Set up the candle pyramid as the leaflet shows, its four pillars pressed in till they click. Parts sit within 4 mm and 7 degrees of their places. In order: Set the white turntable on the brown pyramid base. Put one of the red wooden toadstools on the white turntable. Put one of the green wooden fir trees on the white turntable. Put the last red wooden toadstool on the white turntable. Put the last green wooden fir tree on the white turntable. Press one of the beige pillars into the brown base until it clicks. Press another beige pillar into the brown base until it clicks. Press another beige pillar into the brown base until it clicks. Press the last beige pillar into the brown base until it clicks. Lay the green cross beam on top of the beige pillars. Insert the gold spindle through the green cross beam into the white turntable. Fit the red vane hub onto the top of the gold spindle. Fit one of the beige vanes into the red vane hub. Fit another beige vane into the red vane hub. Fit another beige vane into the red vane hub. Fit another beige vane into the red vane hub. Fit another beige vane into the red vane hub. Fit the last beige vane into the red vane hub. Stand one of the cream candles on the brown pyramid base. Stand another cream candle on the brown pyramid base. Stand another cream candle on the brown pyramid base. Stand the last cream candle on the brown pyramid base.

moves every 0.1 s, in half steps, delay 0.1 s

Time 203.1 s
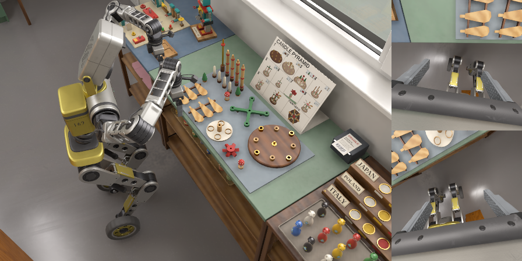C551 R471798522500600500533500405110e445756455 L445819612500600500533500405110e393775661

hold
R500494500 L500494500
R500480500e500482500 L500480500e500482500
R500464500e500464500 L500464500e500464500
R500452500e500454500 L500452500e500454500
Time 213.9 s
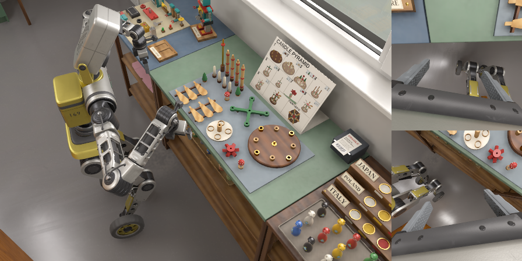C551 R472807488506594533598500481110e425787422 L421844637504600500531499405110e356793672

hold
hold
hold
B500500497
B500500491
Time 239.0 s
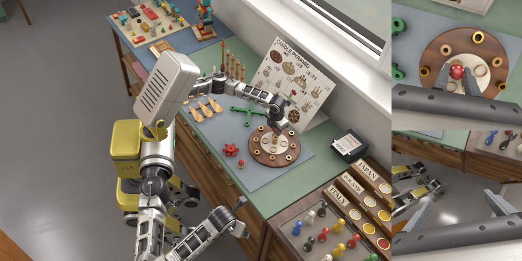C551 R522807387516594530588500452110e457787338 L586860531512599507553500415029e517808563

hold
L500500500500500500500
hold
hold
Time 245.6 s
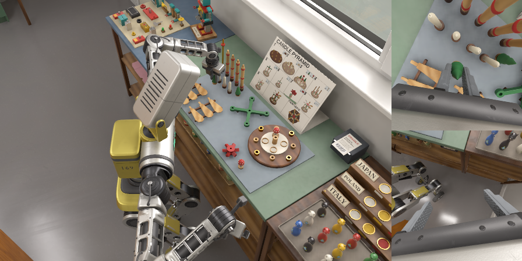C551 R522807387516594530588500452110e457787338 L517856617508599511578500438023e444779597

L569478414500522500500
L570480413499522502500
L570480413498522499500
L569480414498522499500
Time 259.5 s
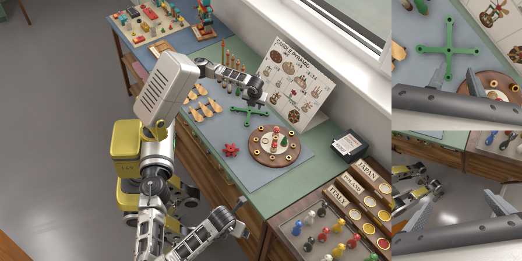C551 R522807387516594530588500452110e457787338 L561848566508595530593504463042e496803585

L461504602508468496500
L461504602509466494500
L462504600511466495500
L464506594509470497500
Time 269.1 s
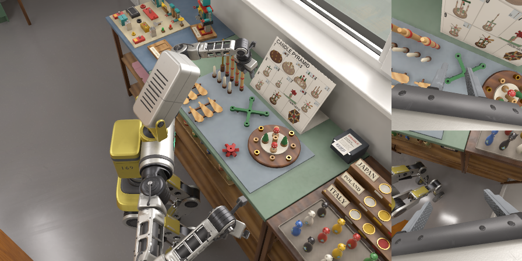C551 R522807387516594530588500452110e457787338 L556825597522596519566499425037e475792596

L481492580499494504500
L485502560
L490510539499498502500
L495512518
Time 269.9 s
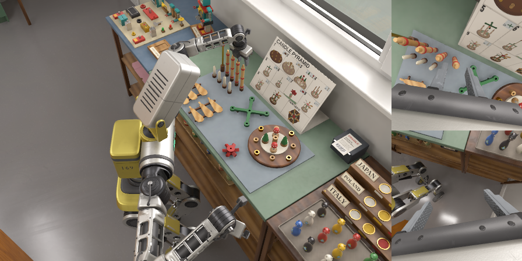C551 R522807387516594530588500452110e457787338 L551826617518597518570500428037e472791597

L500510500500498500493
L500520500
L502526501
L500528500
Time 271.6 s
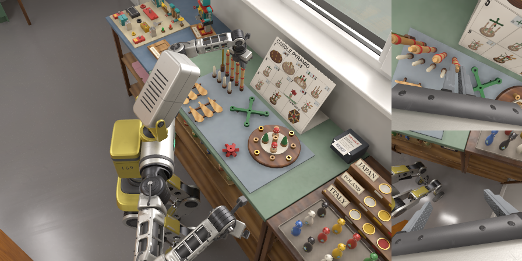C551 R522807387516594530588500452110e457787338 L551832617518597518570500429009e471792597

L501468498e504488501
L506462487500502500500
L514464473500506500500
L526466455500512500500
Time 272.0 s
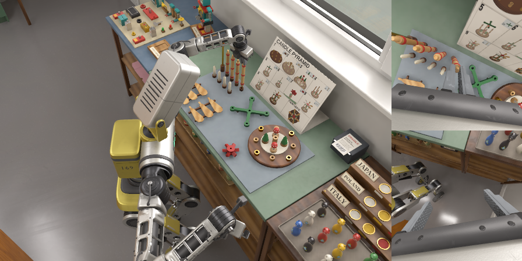C551 R522807387516594530588500452110e457787338 L552825615519597518569500428009e472790597

L536472437500516500500
L544478419500518500500
L548482409500520500500
L551484406500522500500
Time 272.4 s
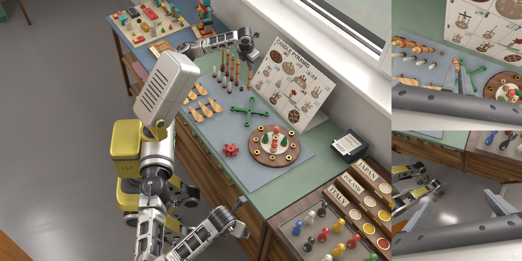C551 R522807387516594530588500452110e457787338 L560819601520597515560500420009e479791595

L552484404500524500500
L552484404500524500500
L552484404500522500500
L552484404500522500500
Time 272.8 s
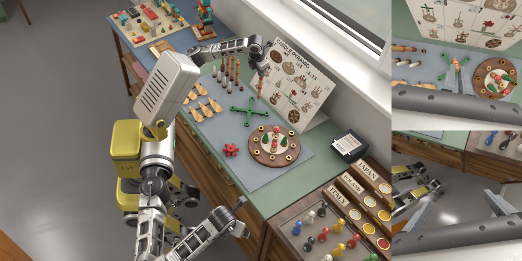C551 R522807387516594530588500452110e457787338 L571816580523597512546500411009e492791589

L551484406500522500500e560486459
L551482406498522499500
L551482406498522499500
L552486404500524500500
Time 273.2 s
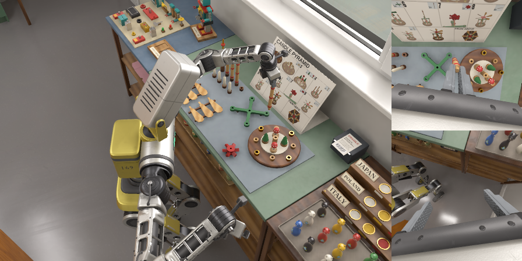C551 R522807387516594530588500452110e457787338 L581812560524597508531500405009e505789580

L552488404501524498500
L549494405501522498500
L549502405500522500500
L551512406500522500500
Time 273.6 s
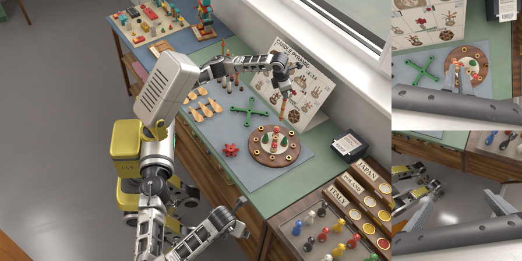C551 R522807387516594530588500452110e457787338 L592810539525597504514500401009e517787567

L549520408498522499500
L543526420499520497500
L536530435501516498500
L525532454500512500500
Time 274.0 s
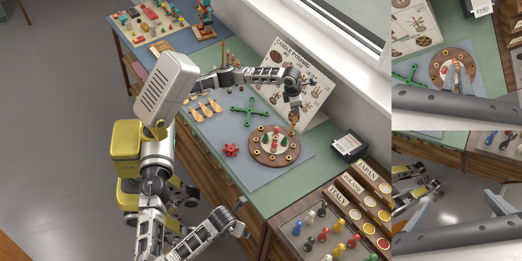C551 R522807387516594530588500452110e457787338 L602815521526597500499500400009e525786551

L515530471
L506524487498502499500
L502518497
hold
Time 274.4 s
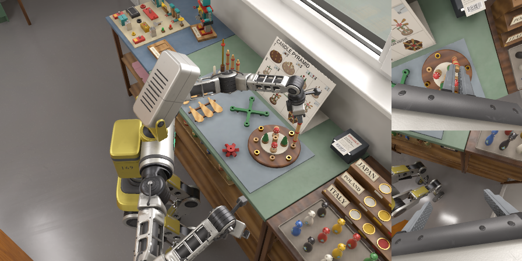C551 R522807387516594530588500452110e457787338 L605821515526597498494500400009e528788545

hold
hold
L500502500
L498506499
L497512501
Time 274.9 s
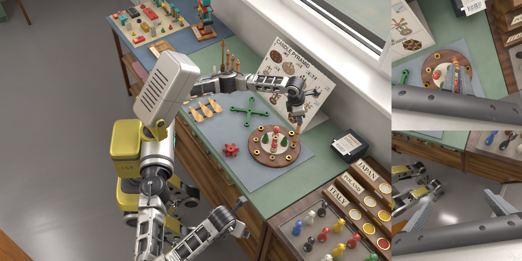C551 R522807387516594530588500452110e457787338 L605822515526597498494500400009e527789545

L499512502
L500512500
L500512500e501500503
L500512500e498498506
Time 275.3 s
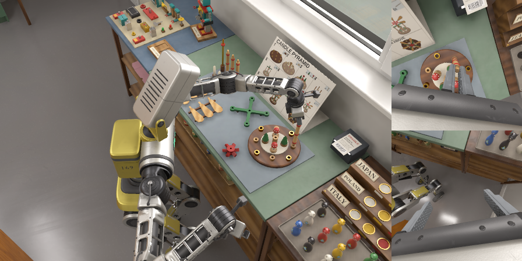C551 R522807387516594530588500452110e457787338 L604824515526597498494500400009e527791546

L500510500e498504503
L500510500e499508502
L498510499
hold
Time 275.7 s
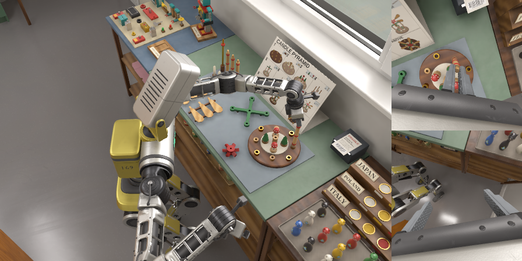C551 R522807387516594530588500452110e457787338 L604827516526597498494500400009e527791546

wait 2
L500508500
L500516500
L500524500
L502532501
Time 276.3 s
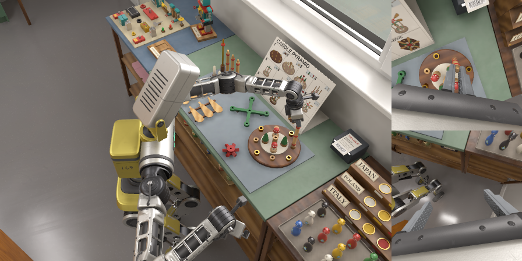C551 R522807387516594530588500452110e457787338 L604827515527596498494500400009e527792547

hold
L499528502501500506500
L499514502
L499502502
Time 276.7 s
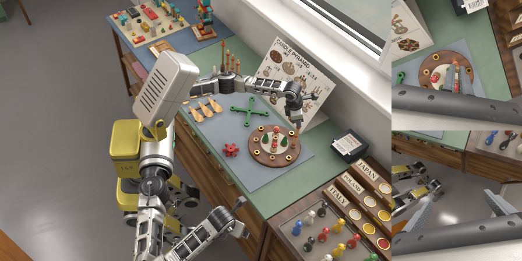C551 R522807387517594530588500452110e457787338 L605828515528596498494500400009e527793547

L499500502
L498500499
hold
hold
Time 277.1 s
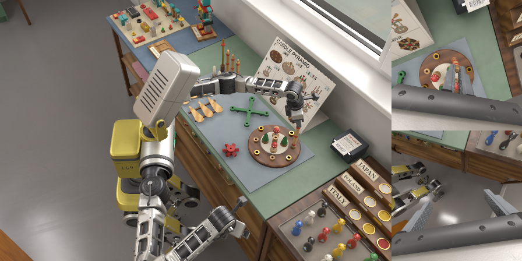C551 R522807387516594530588500452110e457787338 L604828515526597499494500400009e527792546

L500500500500500500525
hold
hold
hold
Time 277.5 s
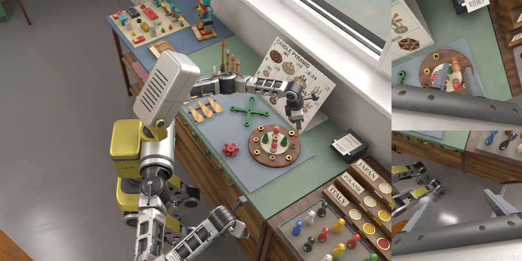C551 R522807387516594530588500452110e457787338 L604828515526597499494500400034e527792546

L500498500
L500492500
L500482500
L497470505
L494460513500498500500
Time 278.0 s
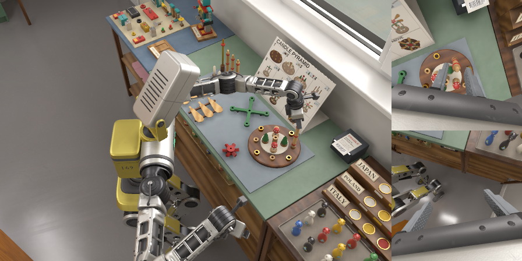C551 R522807387516594530588500452110e457787338 L604826515526597499494500400034e527791546

L484460530500492500500
L475468546500488500500
L464482570500484500500
L456494584500480500500e464504577
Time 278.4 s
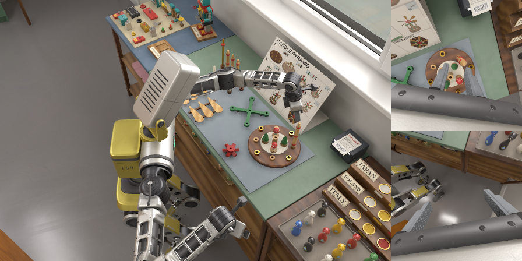C551 R522807387516594530588500452110e457787338 L601818521526596500499500400034e525789551

L451502592500478500500
L449504594500478500500
L448504596499478502500
L448504596499478502500
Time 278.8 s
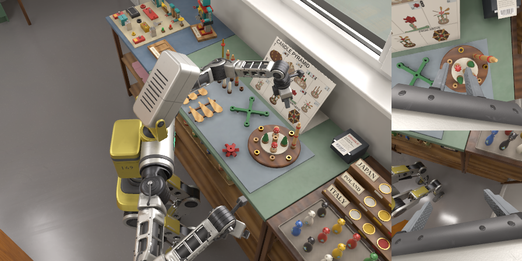C551 R522807387516594530588500452110e457787338 L591818540527596504515500401034e516791568

L448504596502478501500
L449504594502478501500
L449504594500478500500
L449502594500478500500
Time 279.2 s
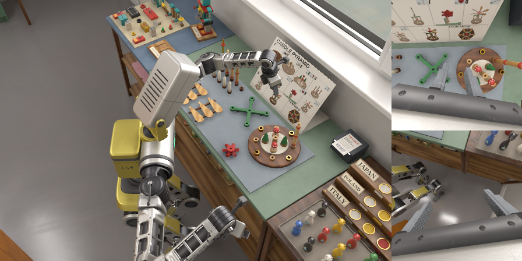C551 R522807387516594530588500452110e457787338 L580818561525596508531500405034e504793581

L448502596499478502500
L449502594499478502500
L448504596500476500500e437488534
L448504596500476500500
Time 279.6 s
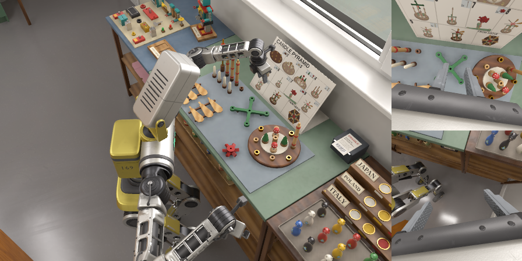C551 R522807387516594530588500452110e457787338 L570819581523597512546500411034e492793589

L449502594500478500500
L449504594502478501500
L449504594502478501500
L449504594500478500500
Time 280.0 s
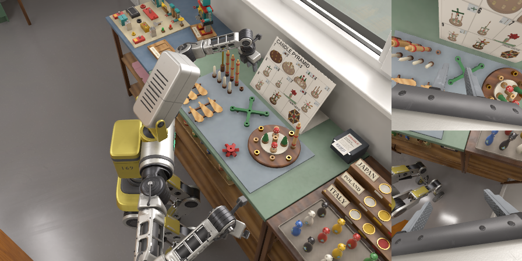C551 R522807387516594530588500452110e457787338 L559820602521597516560500420034e479791595

L451506588500480500500
L454510580500480500500
L466516564500484500500
L476520544500490500500
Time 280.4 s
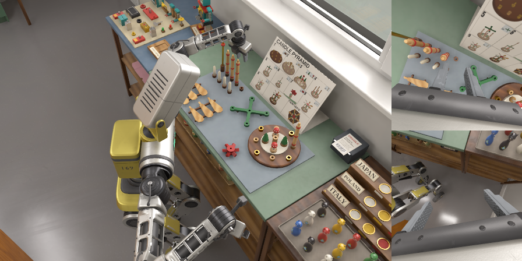C551 R522807387516594530588500452110e457787338 L549821621518597518572500431034e471790597

L488520524502494501500
L493516510
L499510502
hold
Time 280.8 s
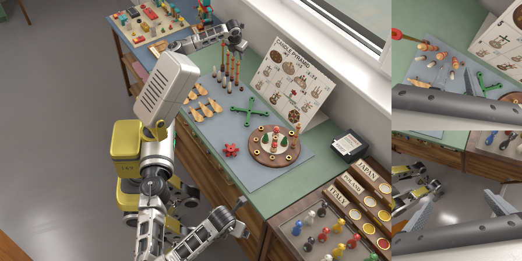C551 R522807387516594530588500452110e457787338 L545825627517597520576500435034e469790598

hold
hold
L500508500500500500496
L500518500
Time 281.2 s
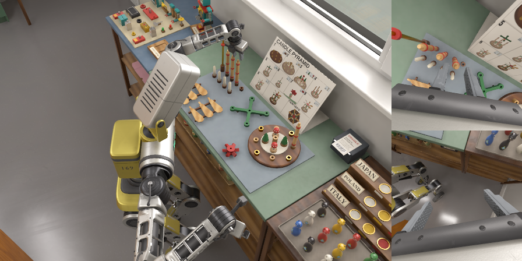C551 R522807387516594530588500452110e457787338 L545825627517597520576500435034e468790598

L501528498
L501530498
L498522499
L498514499
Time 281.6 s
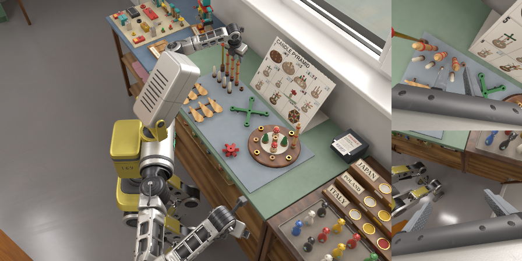C551 R522807387516594530588500452110e457787338 L545831627517597520576500435030e468790598

hold
hold
hold
L500500500498500499470
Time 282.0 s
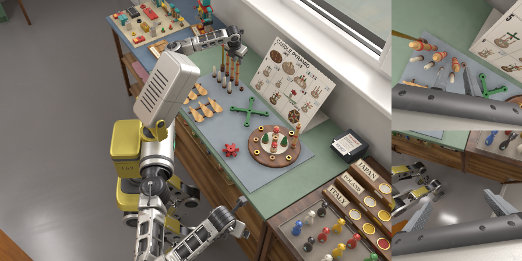C551 R522807387516594530588500452110e457787338 L545832627517597520576500435030e467791598

hold
hold
hold
L499496502
L499492502
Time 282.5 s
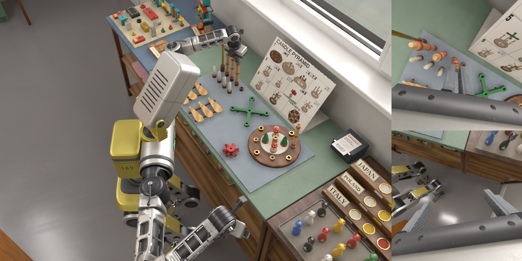C551 R522807387516594530588500452110e457787338 L545832627517597519576500435008e467791598

L500482500
L501472498502500501500
L506464492502502501500
L511462481500506500500
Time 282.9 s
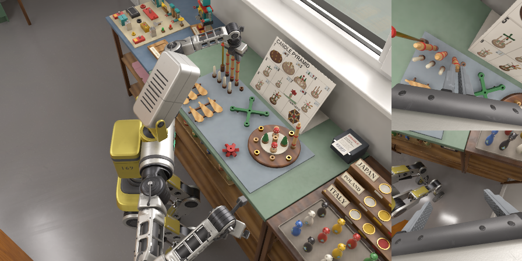C551 R522807387516594530588500452110e457787338 L545828627517597520576500435008e467790598

L519468462500512500500
L530476443500518500500
L541482424500524500500
L548488409500528500500
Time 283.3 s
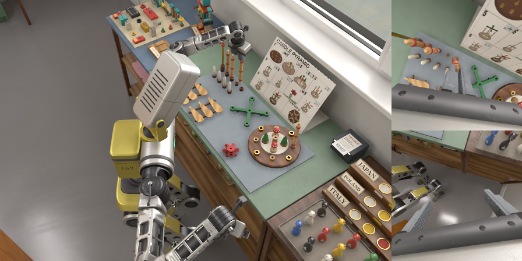C551 R522807387516594530588500452110e457787338 L550822617519597518569500427008e471790597

L550492403500530500500e540498491
L551492402500532500500e544500486
L551492402500532500500e550502484
L551494402500530500500
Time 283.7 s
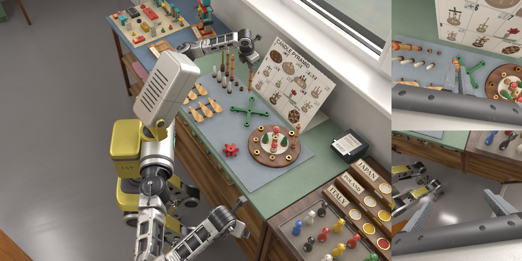C551 R522807387516594530588500452110e457787338 L561819596522596514550501414008e479791595

L551492402500530500500
L551490402498532499500
L551490402498530499500
L551492402500530500500
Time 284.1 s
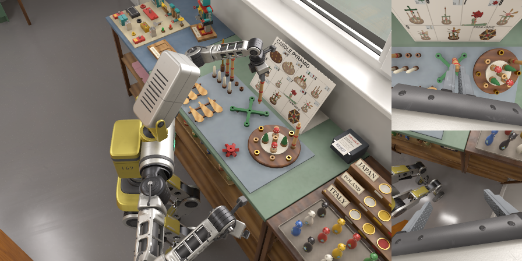C551 R522807387516594530588500452110e457787338 L572818575525596508529500404008e492792589

L550492401500530500500
L550492403500532500500
L546496410500530500500
L540504421500524500500
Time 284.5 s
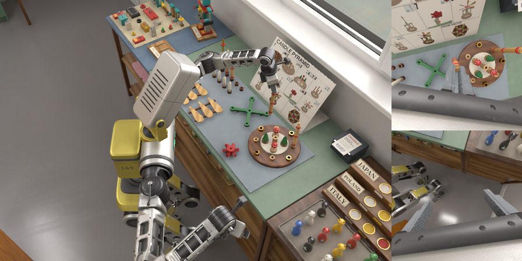C551 R522807387516594530588500452110e457787338 L582816554526597502507501400008e505792580

L531512438499518497500
L520520460499512497500
L511522481500506500500
L505518493
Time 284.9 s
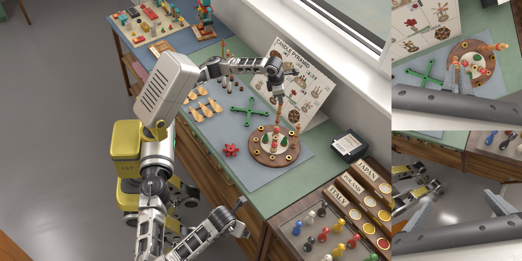C551 R522807387516594530588500452110e457787338 L588819542527596499495501400008e513793572

L501512498
hold
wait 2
L500502500
L500508500497500501500
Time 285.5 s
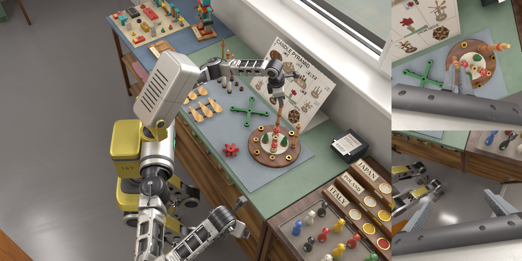C551 R522807387516594530588500452110e457787338 L588821542526596499494501400008e513794572

L500512500e497496505
L499512502e497498505
L500510500
L500512500
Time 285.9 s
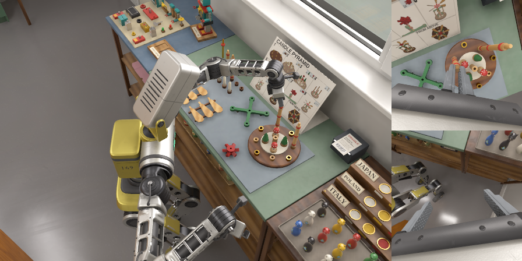C551 R522807387516594530588500452110e457787338 L588823542526597498494499400008e512794573

L500512500
L500512500
L500512500
L500510500
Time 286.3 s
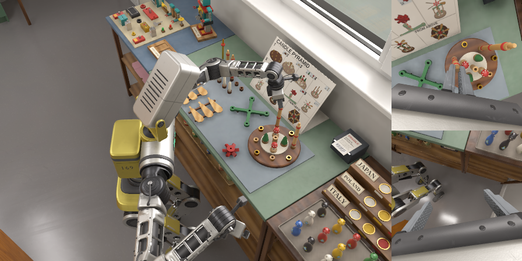C551 R522807387516594530588500452110e457787338 L588826542526597498495499400008e512795573

hold
hold
L500510500
L500518500
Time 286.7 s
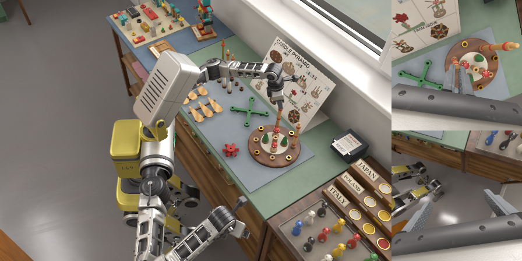C551 R522807387516594530588500452110e457787338 L588827542526596498494499400008e512796573

L500526500
L500532500
L499532502
L499528502
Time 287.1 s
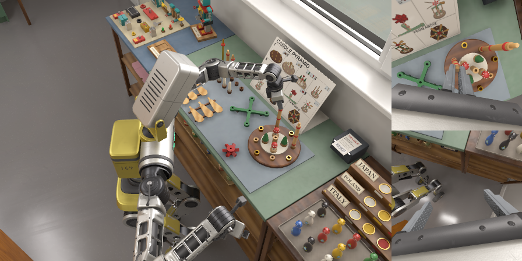C551 R522807387517594530588500452110e457787338 L588828542528596498494499400008e511797574

L499514502
L499504502
L500500500
L500500500
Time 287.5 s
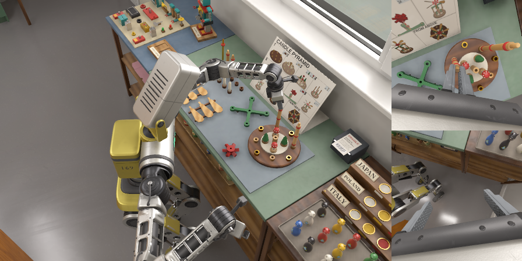C551 R522807387516594530588500452110e457787338 L588828542527596498494499400008e511797573

hold
hold
L500500500500500500525
hold
hold
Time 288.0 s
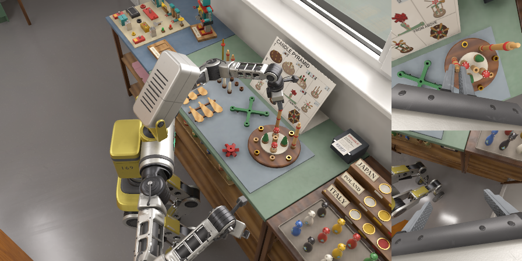C551 R522807387516594530588500452110e457787338 L588828542526596498494499400026e512796573

hold
L500496500
L500488500
L498474503
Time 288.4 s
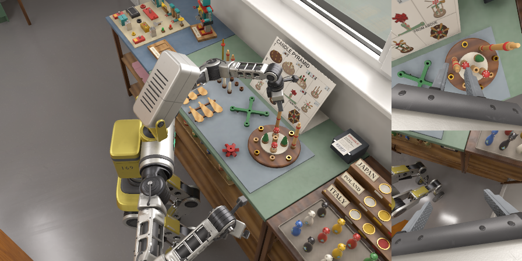C551 R522807387516594530588500452110e457787338 L588827542526596498494499400033e512796573

L494464508500498500500
L488460524500494500500
L479466541500488500500
L469476562500480500500
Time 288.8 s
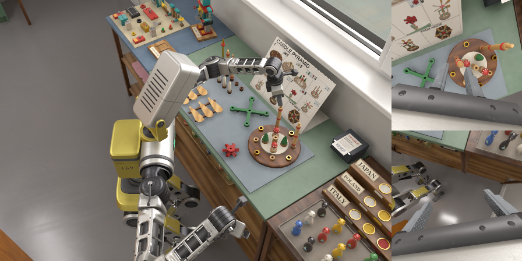C551 R522807387516594530588500452110e457787338 L586820545526596499497499400033e511794574

L459488581500476500500
L452500593500472500500
L449504598500470500500e437498549
L449504598500470500500e435494545
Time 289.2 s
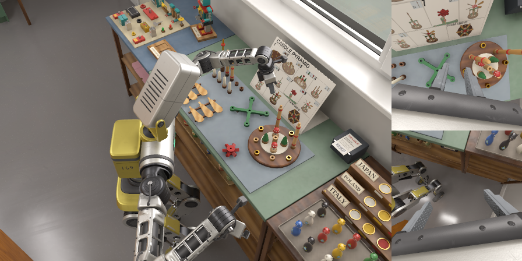C551 R522807387516594530588500452110e457787338 L577818563527596504516499401033e502793582

L449504598500470500500e437494539
L449504598499472502500
L449504598501472503500
L449504598502470501500
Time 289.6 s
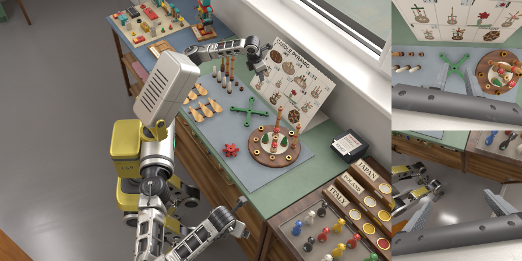C551 R522807387516594530588500452110e457787338 L567819584525596509537499407033e488792591

L449504598500470500500
L449504598500470500500
L447504597502470501500
L447504597502470501500
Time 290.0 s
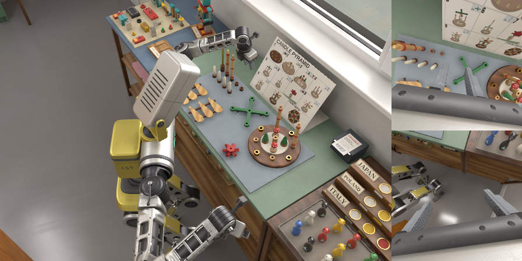C551 R522807387516594530588500452110e457787338 L556819606522597514557499418033e477791596

L449504598500470500500
L451506595500472500500
L453508589500474500500
L459514574500478500500
